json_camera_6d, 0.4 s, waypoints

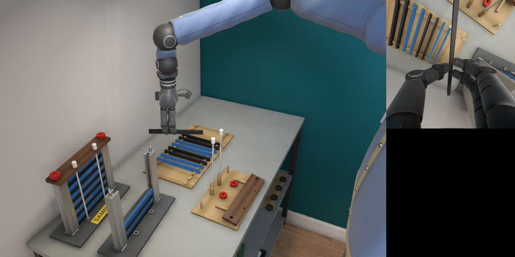R -88 0 1315, 2 87 49, -6 49 -87, 3, tips 0 -13 176, 15 13 177, -15 13 177. Base. Camera 907, -2 -86 -52
{"arm": {"position": [-0.088, 0.000, 1.315], "rotation": [0.998, 0.018, -0.064, -0.064, 0.488, -0.871], "gripper": 0.003, "thumb": [0.000, -0.013, 0.176], "index": [0.015, 0.013, 0.177], "middle": [-0.015, 0.013, 0.177]}, "base": [0.000, 0.000, 0.000]}

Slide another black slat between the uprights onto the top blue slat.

{"arm": {"position": [-0.143, 0.012, 1.187], "rotation": [0.914, -0.227, 0.336, 0.404, 0.445, -0.799], "gripper": 0.000, "thumb": [0.000, 0.002, 0.169], "index": [0.015, 0.003, 0.173], "middle": [-0.015, -0.001, 0.173]}, "base": [0.000, 0.000, 0.000]}
